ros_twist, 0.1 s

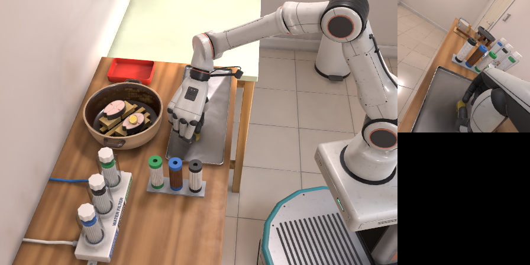R 577 -196 9, 1 2 -100, 58 81 2, 1, tips 24 50 155, 25 84 157, 9 62 105, -14 57 94, -31 55 85. Base. Camera 748 704 1048, -14 -65 -74, -98 19 1

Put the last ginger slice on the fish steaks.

twist: {linear: {x: 0.001, y: -0.001, z: 0.008}, angular: {x: 0.01, y: 0.02, z: -0.04}}
gripper: {position: 0.002}
thumb: {thumb_x: 0.000, thumb_y: 0.000, thumb_z: 0.000}
index: {index_x: 0.000, index_y: 0.000, index_z: 0.000}
middle: {middle_x: 0.000, middle_y: 0.000, middle_z: 0.000}
ring: {ring_x: 0.000, ring_y: 0.000, ring_z: 0.000}
little: {little_x: 0.000, little_y: 0.000, little_z: 0.000}
cmd_vel: {linear: {x: 0.000, y: 0.000}, angular: {z: 0.00}}
